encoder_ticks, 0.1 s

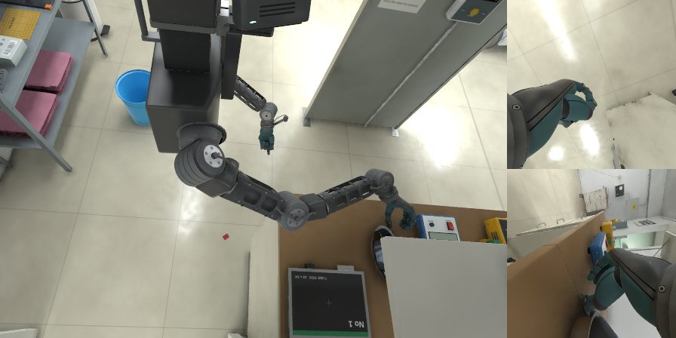R joints 54 16 -45 54 -11 -66 18, 765 -314 888, 10 -69 -71, 99 5 9, 32, tips 15 23 124, 21 70 125, 4 70 125, -13 71 122. L joints -6 28 -32 92 44 -58 121, 357 110 599, 16 -87 -46, 9 -45 89, 0, tips 33 -78 94, 28 -110 121, 6 -40 64, -10 -37 59. Torso joints 498. Base. Camera 64 -578 1910, 14 41 -90, 99 -2 15
2659,2228,1530,2663,1918,1293,2257,32,15,23,124,21,70,125,4,70,125,-13,71,122,1979,2366,1685,3096,2546,1392,3427,0,33,-78,94,28,-110,121,6,-40,64,-10,-37,59,498,0,0,2048

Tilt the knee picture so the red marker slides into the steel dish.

2645,2242,1527,2670,1917,1316,2251,32,15,23,124,21,70,125,4,70,125,-13,71,122,1979,2366,1685,3096,2546,1392,3427,0,32,-79,95,29,-110,121,5,-39,64,-10,-37,59,498,0,0,2048
